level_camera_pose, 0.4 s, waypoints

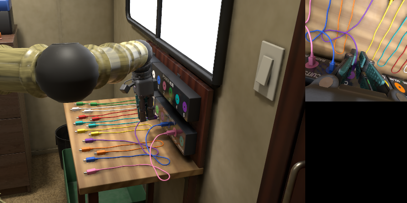R -2 521 1053, 13 99 3, -32 1 95, 12. Camera 1366, 2 41 91, 100 -4 0
R500630513513599503468501595012

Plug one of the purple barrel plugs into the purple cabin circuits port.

R501630513513599503469501595000
